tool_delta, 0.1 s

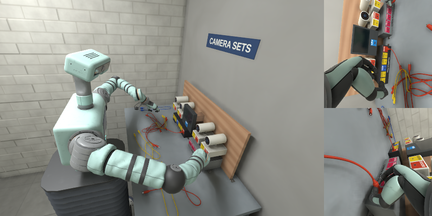R 260 746 650, 38 92 8, -19 0 98, 3, tips 15 27 91, 15 47 91, 6 38 52. L -35 586 996, 9 87 48, -98 0 18, 12, tips 15 -22 90, 15 -56 91, 5 -36 63. Base. Camera 779, 2 48 87, 100 -5 0

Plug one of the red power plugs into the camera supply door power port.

R498502500497501493497t501506498i502493496m500500500 L500500500500500500501t501500500i500500500m500500500 B500500500
